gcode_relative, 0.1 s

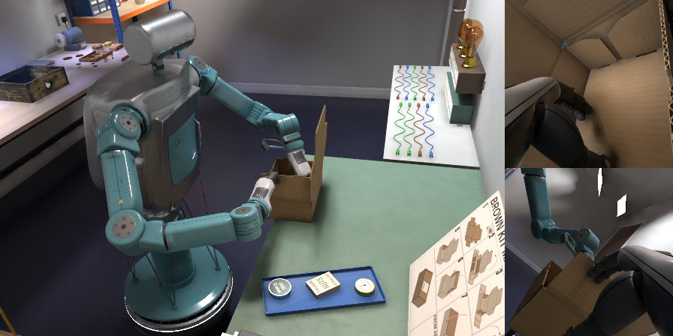R 503 -171 874, 4 67 -74, 4 74 67, 88, tips 15 -5 124, 21 98 126, 4 98 125. L 550 12 777, 1 0 -100, -69 73 -1, 67, tips 15 -6 124, 21 -87 125, 4 -88 125. Base. Camera 808 -1097 1582, -30 80 -52, 95 31 -8

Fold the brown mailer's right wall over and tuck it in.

T1 G91 G1 X0.0 Y0.0 Z0.0 A0.0 B0.0 C0.0 S88.8
T2 G91 G1 X0.0 Y0.0 Z0.0 A0.0 B0.0 C0.0 S64.9
